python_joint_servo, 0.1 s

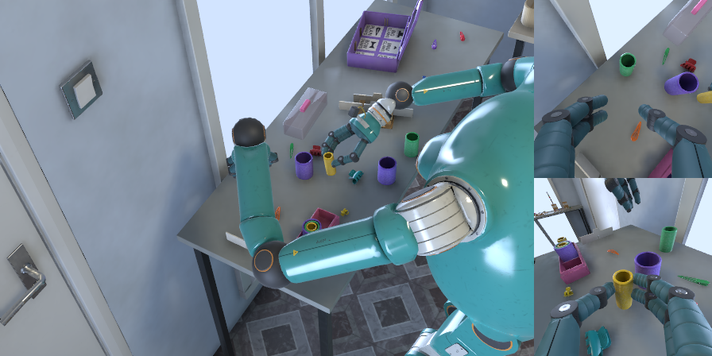R joints 39 44 -44 99 -87 33 -134, 469 -20 65, 26 86 -43, 94 -33 -9, 20, tips 0 -18 145, 12 20 146, -12 18 146. L joints 55 44 -30 95 -122 84 -85, 569 169 127, 33 -26 -91, -62 -79 1, 41, tips 0 30 145, 12 -28 146, -12 -29 147. Torso joints 469. Base. Camera -320 935 1396, 49 -45 -75, -74 -67 -9
right.servo_j([0.676, 0.770, -0.769, 1.731, -1.518, 0.584, -2.339])
right.gripper.move(0.020)
right.move_thumb(0.000, -0.018, 0.145)
right.move_index(0.012, 0.020, 0.146)
right.move_middle(-0.012, 0.018, 0.146)
left.servo_j([0.965, 0.766, -0.525, 1.664, -2.121, 1.466, -1.478])
left.gripper.move(0.041)
left.move_thumb(0.000, 0.030, 0.145)
left.move_index(0.012, -0.028, 0.146)
left.move_middle(-0.012, -0.029, 0.147)
torso.move(0.469)
base.move(0.000, 0.000, 0.000)

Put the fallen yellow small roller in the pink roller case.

right.servo_j([0.646, 0.713, -0.731, 1.680, -1.404, 0.618, -2.596])
right.gripper.move(0.005)
right.move_thumb(0.000, -0.008, 0.141)
right.move_index(0.012, 0.011, 0.144)
right.move_middle(-0.012, 0.009, 0.144)
left.gripper.move(0.040)
left.move_thumb(0.000, 0.029, 0.145)
left.move_middle(-0.012, -0.028, 0.147)
